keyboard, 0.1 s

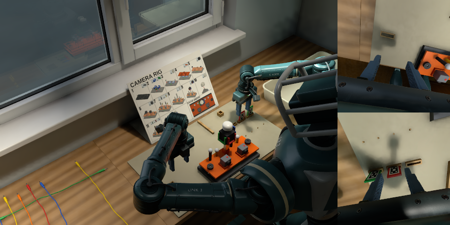R 289 1110 1274, 0 100 0, -80 0 -61, 49. L -14 1028 894, 0 100 0, 79 0 61, 58. Base. Camera 1188, -3 65 76, 100 5 0

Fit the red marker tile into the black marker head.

R> f3 x24
